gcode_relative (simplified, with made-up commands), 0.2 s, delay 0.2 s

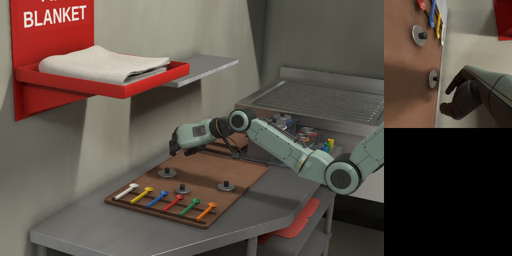R 500 658 74, 71 27 -65, -29 95 9, 14, tips 19 33 149, 21 80 150, 8 52 90, -13 48 79. Base. Camera -1286 713 716, 95 -5 -30, -3 -100 5

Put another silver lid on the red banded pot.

G91 G1 X-10.4 Y10.7 Z-7.1 A0.0 B-0.2 C0.0 S13.0
